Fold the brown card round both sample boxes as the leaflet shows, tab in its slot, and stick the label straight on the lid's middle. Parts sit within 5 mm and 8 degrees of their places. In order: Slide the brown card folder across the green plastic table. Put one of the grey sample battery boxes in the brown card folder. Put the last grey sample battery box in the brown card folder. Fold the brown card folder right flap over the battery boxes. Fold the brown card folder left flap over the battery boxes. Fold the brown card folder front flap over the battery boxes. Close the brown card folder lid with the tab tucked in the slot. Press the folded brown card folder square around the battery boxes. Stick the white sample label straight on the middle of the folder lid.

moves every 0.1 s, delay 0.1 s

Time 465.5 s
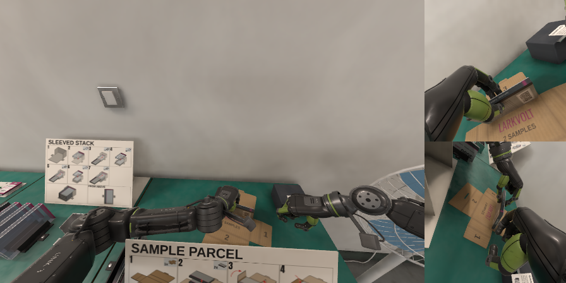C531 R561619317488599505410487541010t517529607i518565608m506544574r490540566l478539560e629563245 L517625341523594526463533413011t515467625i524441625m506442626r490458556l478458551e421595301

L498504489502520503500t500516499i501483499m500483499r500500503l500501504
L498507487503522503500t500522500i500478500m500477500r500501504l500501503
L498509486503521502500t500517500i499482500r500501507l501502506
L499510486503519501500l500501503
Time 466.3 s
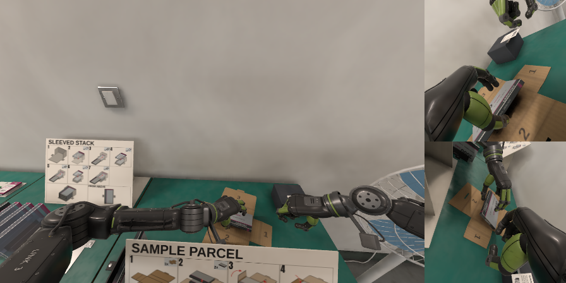C531 R561619317488599505410487541010t517529607i518565608m506544574r490540566l478539560e629563245 L518633332530593520423536447058t515490625i524417625m506417626r490459565l478460558e410588300

L499510494t500499500l501500501
L499505494
L499500494
L497498491
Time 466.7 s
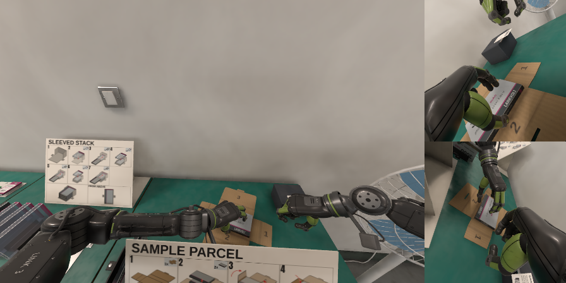C531 R561619317488599505410487541010t517529607i518565608m506544574r490540566l478539560e629563245 L518637329531593520422537450057t515490625i524417625m506417626r490459566l479460559e409591298

L496497491499500501500
L496492498494500510500
L495485506488500520500l500501501
L491481507486502523500
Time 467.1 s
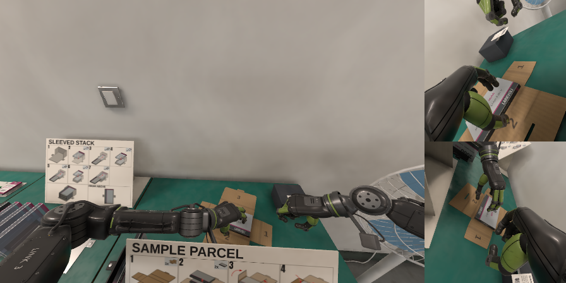C530 R561619317488599505410487541010t517529607i518565608m506544574r490540566l478539560e630563246 L517635328522596515419527448057t515489625i524417625m506417626r490459566l479460559e410587300

L485480504487505519500
L477478501490508514500
L470477497492511509500
L462477493494513504500
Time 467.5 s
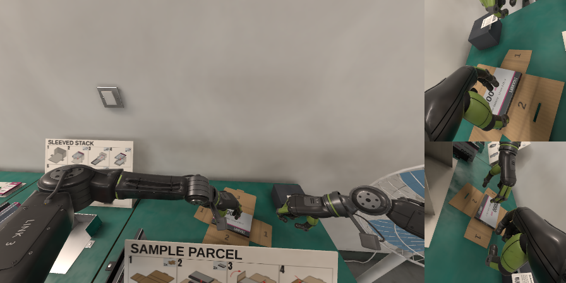C531 R561620317487599505410487541010t517529607i518565608m506544574r490540566l478539560e629563245 L510628329499600499413499452057t515489625i524417625m506417626r490459566l479461560e414564308

L457478490496514500500
L454480487497514498500
L453482484497513497500e458496474
L452485481497512498500
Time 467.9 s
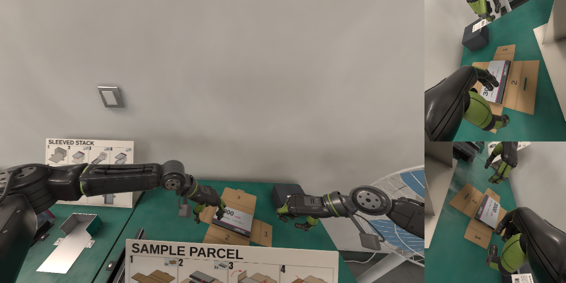C531 R561619317488599505410487541010t517529607i518565608m506544574r490540566l478539560e629563245 L490618324496600493404494472057t515489625i524417625m506417626r490459566l479461560e400558301

L452487479498510498500
L452489477498509498500
L453489476498508499500
L453490475498507499500
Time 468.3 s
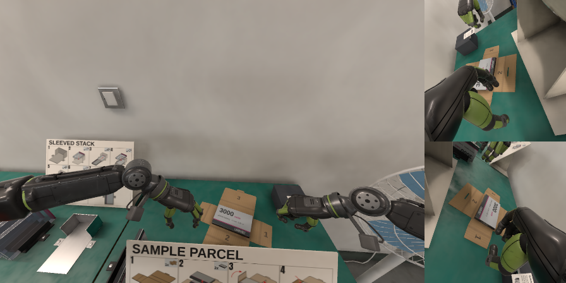C531 R561620317488599505410487541010t517529607i518565608m506544574r490540566l478539560e630563245 L471613315498600492401497487057t515489625i524417625m506417626r490459566l479461560e383558287

L452491475498507499500
L453491476498508499500
L454492477498508499500
L459495479498506499500
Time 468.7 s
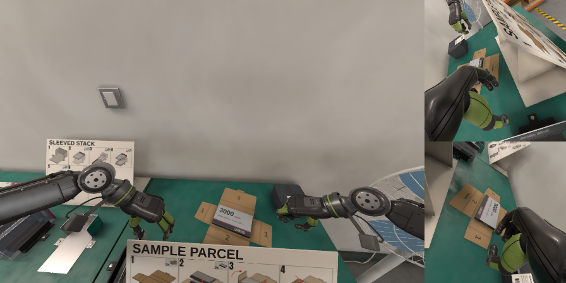C530 R561620317488599505410487541010t517529607i518565608m506544574r490540566l478539560e630563246 L454609307499600490400498496057t515489625i524417625m506417626r490459566l479461560e371559269

L464501482498505499500
L473509486498504500500
L482515491499503500500
L492512496
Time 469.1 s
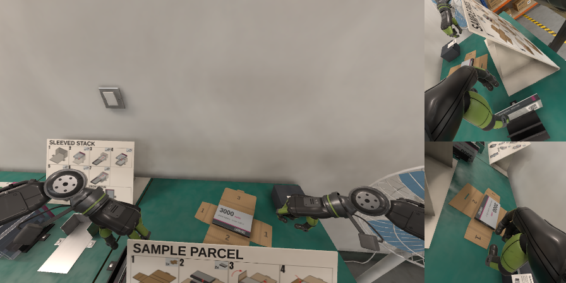C530 R561620317488599505410487541010t517529607i518565608m506544574r490540566l478539560e630563246 L438611299500599488400500505057t515489625i524417625m506417626r490459566l479461560e365559255

hold
hold
hold
hold
hold
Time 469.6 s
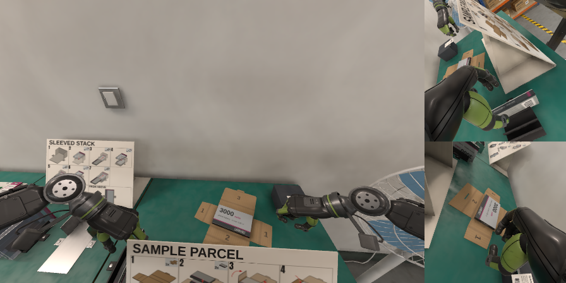C530 R561620317488599505410487541010t517529607i518565608m506544574r490540566l478539560e630563246 L437613298500599488400500506057t515489625i524417625m506417626r490459566l479461560e365560253

L501499499
hold
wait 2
L499506501t500495500i500505500m500505500
L498512502
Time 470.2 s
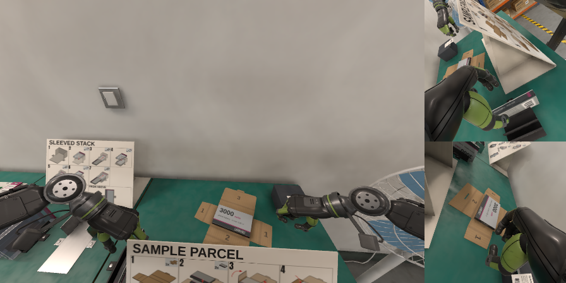C530 R561620317488599505410487541010t517529607i518565608m506544574r490540566l478539560e630563246 L437613298500599488400500506057t515489625i524417625m506417626r490459566l479461560e365560253

L498514502i500505500m500505500
L498512501t499496500i500505500m500505500
L498510500t499496500i500505500m500506500
L499509499t500496500i500505500m500506500
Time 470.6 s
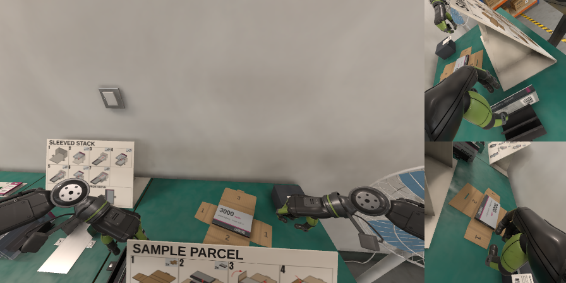C530 R561620317488599505410487541010t517529607i518565608m506544574r490540566l478539560e630563246 L436618299500599488400500506046t515484625i524423625m506423626r490459566l479461560e365561254

L500508499t500496500i500505500m500506500
L500507500t500495500i500505500m500506500
L500506500t500495500i500505500m500506500
L500506499t500495500i500505500m500506500
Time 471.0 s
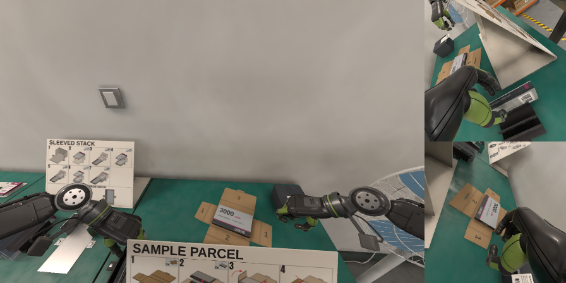C530 R561620317488599505410487541010t517529607i518565608m506544574r490540566l478539560e630563246 L436622299500599488400500506036t515480625i524429625m506430626r490459566l479461560e365562254

L500504499t500495500i500505500m500506500
L500502499t500495500i500505500m500506500
L500502499t500494500i500505500m500506500
Lt500494500i500505500m500506500
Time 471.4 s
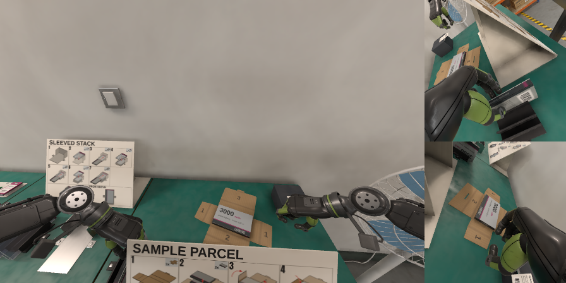C530 R561620317488599505410487541010t517529607i518565608m506544574r490540566l478539560e630563246 L436624299500599488400500506023t515474625i524435625m506437626r490459566l479461560e366562255

Lt500495500i500505500m500506500
Lt500494500i500505500m500506500
Lt500499499i500505500m500501499
Li500505500
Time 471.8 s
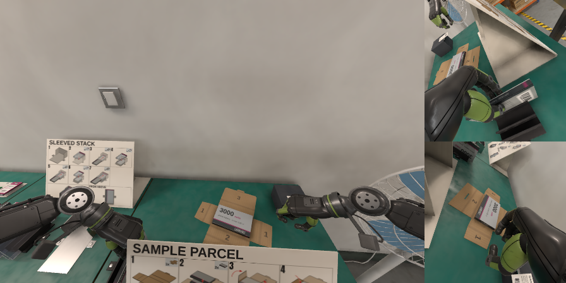C530 R561620317488599505410487541010t517529607i518565608m506544574r490540566l478539560e630563246 L436625299500599488400500506011t515469625i524442625m506444627r490459566l479461560e365562255

Lt500495498i500501499m500504498
Lt501486497i499503498m500507498r500500499l500499499
Lt502479494i498506497m499510496r500500497l501500497
Lt502476492i498509496m499512494l501500497
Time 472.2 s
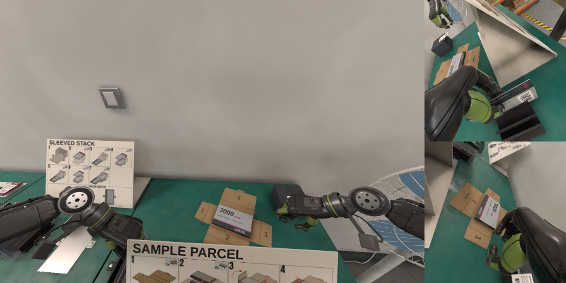C530 R561620317488599505410487541010t517529607i518565608m506544574r490540566l478539560e630563246 L436625299500599488400500506010t515469625i524444625m506444626r490459566l479461560e366562255

Li498510496r500500497l501500497
L500495500m499513494r500500497l501500497
L500488500
L503473501500499500500r500500497l500500498
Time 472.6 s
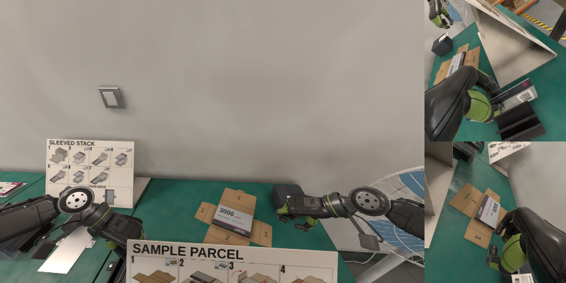C530 R561620317488599505410487541010t517529607i518565608m506544574r490540566l478539560e630563246 L436625299500599488400500506007t515467625i524444625m507444626r490460562l479461556e365562255

L508462504500498500500
Re501500500 L518467510501495499500m499512494r500499497l500499498e503492512
L528479516501492498500e505493522
L535487520501490498500
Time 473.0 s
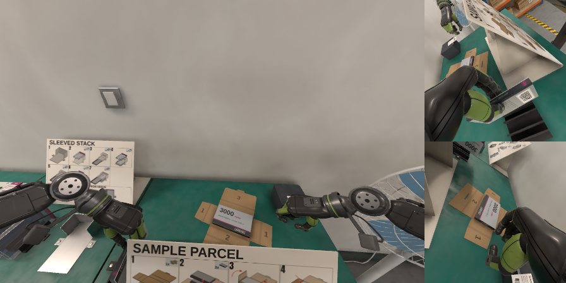C530 R561620317488599505410487541010t517529607i518565608m506544574r490540566l478539560e630563246 L440612302501599489400501502007t515467625i524444625m506445626r490460559l479461553e366560257

L539492523502489497500r499499498l500499499
L542497525502489497500
L544500525502488497500
L546501525503486496500r500499499l500499499
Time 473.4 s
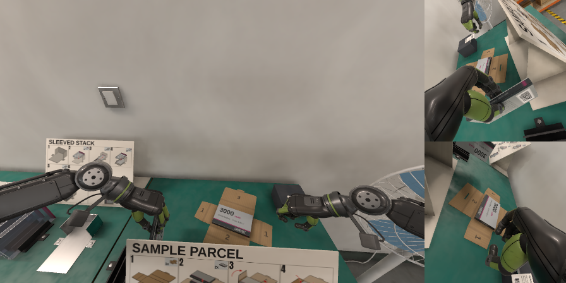C530 R561619317488599505410487541010t517529607i518565608m506544574r490540566l478539560e630563246 L456608312506599491401505486007t515467625i524444625m506445626r490458557l479459552e371558270

L547501525504483496500e522496533
L547501525504481495500e524492532
L547501523504479495500e525496531
Re500500499 L546502521505477494500e528512530
